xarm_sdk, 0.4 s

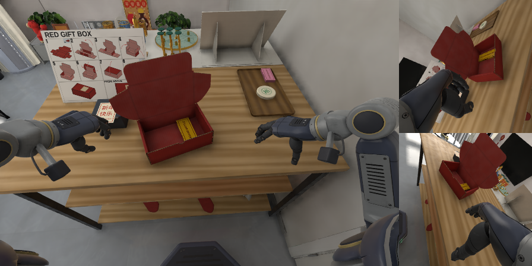R 383 -238 147, 0 0 -100, 70 71 0, 96, tips 15 -12 123, 21 104 125, 4 107 125, -13 107 122, -27 102 103. L 412 265 182, 24 9 -97, -81 57 -15, 32, tips 15 -23 124, 21 -70 125, 4 -71 125, -13 -71 122, -28 -73 110. Base. Head -3 52. Camera 107 -3 594, 61 -3 -79, -5 -100 0
right.set_servo_cartesian([382.8, -238.5, 147.5, 179.9, -0.2, 135.5])
right.set_gripper_position(850)
right.move_thumb(14.6, -11.8, 122.6)
right.move_index(21.3, 104.3, 124.7)
right.move_middle(4.0, 106.6, 125.0)
right.move_ring(-12.6, 107.3, 122.0)
right.move_little(-27.2, 102.1, 103.4)
left.set_servo_cartesian([411.7, 265.3, 182.4, -171.2, 12.2, -123.5])
left.set_gripper_position(283)
left.move_thumb(14.7, -23.4, 123.9)
left.move_index(20.9, -70.2, 125.4)
left.move_middle(4.0, -70.6, 125.3)
left.move_ring(-12.6, -70.6, 121.6)
left.move_little(-27.6, -72.6, 109.5)
base.move(0.0, 0.0, 0.0)
head.move(-2.7, 52.0)

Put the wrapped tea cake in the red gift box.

right.set_servo_cartesian([382.9, -238.5, 147.4, 179.9, -0.2, 135.5])
right.move_thumb(14.7, -11.9, 122.6)
right.move_index(21.3, 106.0, 124.5)
right.move_middle(4.1, 106.1, 124.8)
right.move_ring(-12.5, 107.2, 122.0)
right.move_little(-27.7, 104.2, 102.1)
left.set_servo_cartesian([411.7, 265.4, 182.5, -171.2, 12.2, -123.5])
left.set_gripper_position(280)
left.move_thumb(14.6, -23.6, 123.9)
left.move_index(21.0, -69.8, 125.4)
left.move_middle(3.8, -70.3, 125.3)
left.move_ring(-12.6, -71.1, 121.6)
left.move_little(-27.7, -72.5, 109.5)
base.move(7.4, -21.9, 6.2)
